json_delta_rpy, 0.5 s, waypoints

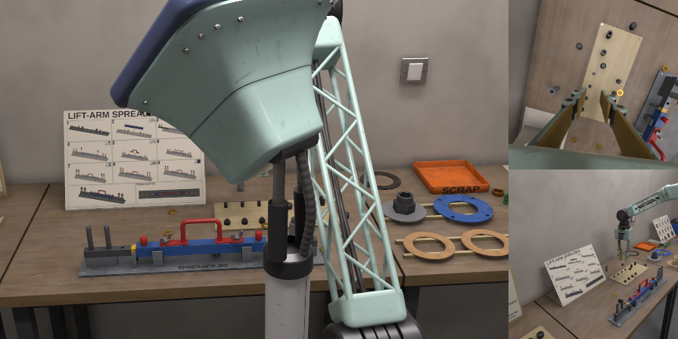R 849 -309 136, -3 0 -100, -95 31 3, 37. Base. Camera -490 549 869, 77 -48 -42, -53 -85 0

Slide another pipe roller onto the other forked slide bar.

{"arm": {"position": {"x": 139.1, "y": -16.3, "z": -62.6}, "rotation": {"roll": -0.3, "pitch": -1.5, "yaw": -9.7}}, "base": {"forward": 0.0, "left": 0.1, "turn_left": 0.0}}
